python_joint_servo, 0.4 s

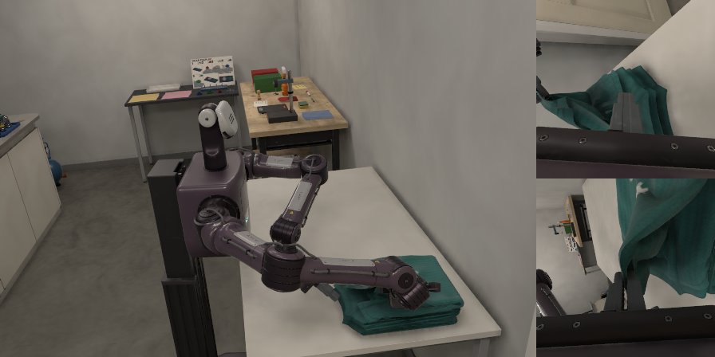R joints 98 52 -114 71 -44 71 -55, 556 -207 199, -13 89 -44, 7 -44 -90, 4. L joints 90 -9 -110 107 -65 -62 -96, 409 -171 108, 74 -38 -56, -50 26 -83, 0. Torso joints 706. Base. Camera 327 -1321 1048, -8 91 -41, 100 5 -7
right.servo_j([1.717, 0.911, -1.994, 1.242, -0.761, 1.241, -0.967])
right.gripper.move(0.004)
left.servo_j([1.562, -0.150, -1.926, 1.865, -1.142, -1.090, -1.679])
left.gripper.move(0.000)
torso.move(0.706)
base.move(0.000, 0.000, 0.000)

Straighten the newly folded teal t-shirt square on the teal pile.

right.servo_j([1.710, 0.940, -1.985, 1.289, -0.760, 1.207, -0.969])
right.gripper.move(0.000)
